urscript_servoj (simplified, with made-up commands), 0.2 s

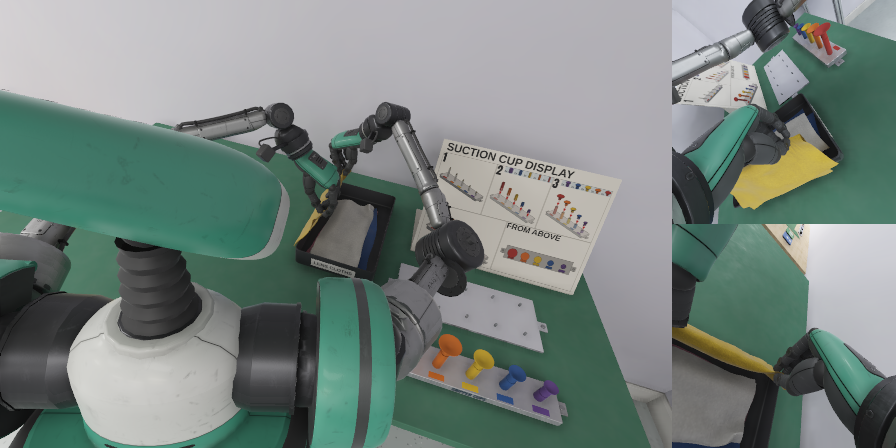R joints 91 45 -53 74 92 -79 -41, 650 -229 137, 14 -4 -99, 45 89 3, 0, tips 14 34 125, 22 47 125, 4 48 125, -12 47 121, -28 49 109. L joints 112 4 -84 71 120 -71 -43, 472 -169 140, 1 0 -100, 31 95 0, 0, tips 17 -53 120, 21 -67 124, 4 -44 124, -13 -54 122, -28 -56 109. Torso joints 164. Base. Camera -110 -142 619, 74 -9 -67, -2 -99 11
right: servoj([1.5943, 0.7862, -0.9329, 1.2913, 1.6019, -1.3828, -0.7160])
right: rq_move(255)
right: set_thumb([0.014, 0.034, 0.125])
right: set_index([0.022, 0.047, 0.125])
right: set_middle([0.004, 0.048, 0.125])
right: set_ring([-0.012, 0.047, 0.121])
right: set_little([-0.028, 0.049, 0.109])
left: servoj([1.9535, 0.0755, -1.4657, 1.2358, 2.0994, -1.2325, -0.7470])
left: rq_move(255)
left: set_thumb([0.017, -0.053, 0.120])
left: set_index([0.021, -0.067, 0.124])
left: set_middle([0.004, -0.044, 0.124])
left: set_ring([-0.013, -0.054, 0.122])
left: set_little([-0.028, -0.056, 0.109])
set_torso([0.164])
set_base([0.000, 0.000, 0.0000])

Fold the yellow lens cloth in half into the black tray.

right: servoj([1.5726, 0.8242, -0.9167, 1.3016, 1.6187, -1.3887, -0.7457])
right: set_thumb([0.016, 0.045, 0.122])
right: set_index([0.021, 0.042, 0.123])
right: set_middle([0.004, 0.045, 0.124])
left: servoj([1.9474, 0.0309, -1.4673, 1.2137, 2.0837, -1.2145, -0.7312])
left: rq_move(254)
left: set_thumb([0.017, -0.058, 0.118])
left: set_index([0.021, -0.064, 0.123])
left: set_middle([0.004, -0.041, 0.122])
set_base([0.000, 0.000, 0.0001])
